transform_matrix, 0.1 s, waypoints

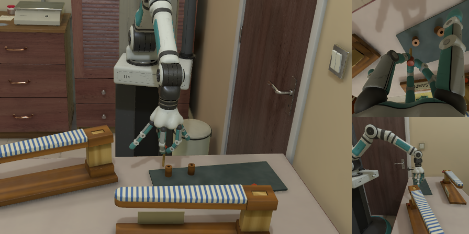R 647 166 924, 1 -2 -100, 87 50 0, 13, tips 0 -14 146, 100 -32 140, 9 12 146, -9 12 146, -100 -32 140. Base. Camera 1856 264 1629, -90 -5 -44, -9 99 6
matrix: -0.501 0.865 0.009 0.647 0.865 0.501 -0.023 0.166 -0.025 -0.004 -1.000 0.924; gripper: 0.013; thumb: 0.000 -0.014 0.146; index: 0.100 -0.032 0.140; middle: 0.009 0.012 0.146; ring: -0.009 0.012 0.146; little: -0.100 -0.032 0.140
base: 0.000 0.000 0.000

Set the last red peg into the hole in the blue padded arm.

matrix: -0.501 0.865 0.009 0.647 0.865 0.501 -0.024 0.166 -0.025 -0.004 -1.000 0.946; gripper: 0.000; thumb: 0.000 -0.004 0.140; middle: 0.003 0.005 0.141; ring: -0.003 0.005 0.141; little: -0.099 -0.032 0.140
base: 0.000 -0.001 0.000
